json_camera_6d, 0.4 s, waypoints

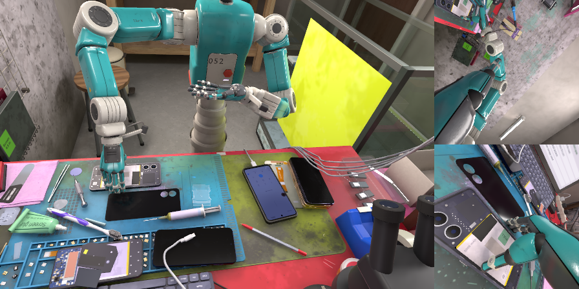R -227 77 622, -9 64 77, 14 77 -62, 63, tips 10 -8 81, 14 69 82, 3 70 83, -8 70 80, -19 69 68. L -1 -153 561, -38 -62 -69, 91 -38 -16, 20, tips 36 -68 50, 18 -96 63, 2 -101 67, -12 -96 64, -26 -79 58. Camera 1273, 10 -73 -68
{"right": {"position": [-0.227, 0.077, 0.622], "rotation": [0.987, -0.053, 0.155, 0.139, 0.769, -0.624], "gripper": 0.063, "thumb": [0.010, -0.008, 0.081], "index": [0.014, 0.069, 0.082], "middle": [0.003, 0.070, 0.083], "ring": [-0.008, 0.070, 0.080], "little": [-0.019, 0.069, 0.068]}, "left": {"position": [-0.001, -0.153, 0.561], "rotation": [0.161, 0.686, -0.710, 0.913, -0.377, -0.158], "gripper": 0.020, "thumb": [0.036, -0.068, 0.050], "index": [0.018, -0.096, 0.063], "middle": [0.002, -0.101, 0.067], "ring": [-0.012, -0.096, 0.064], "little": [-0.026, -0.079, 0.058]}}

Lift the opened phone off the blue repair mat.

{"right": {"position": [-0.231, 0.057, 0.644], "rotation": [0.996, 0.012, 0.084, 0.044, 0.769, -0.637], "gripper": 0.063, "thumb": [0.010, -0.008, 0.081], "index": [0.014, 0.069, 0.082], "middle": [0.003, 0.070, 0.083], "ring": [-0.008, 0.070, 0.080], "little": [-0.019, 0.069, 0.068]}, "left": {"position": [-0.001, -0.154, 0.561], "rotation": [0.161, 0.685, -0.710, 0.913, -0.377, -0.157], "gripper": 0.020, "thumb": [0.036, -0.068, 0.050], "index": [0.018, -0.096, 0.063], "middle": [0.003, -0.101, 0.068], "ring": [-0.012, -0.095, 0.065], "little": [-0.026, -0.081, 0.056]}}
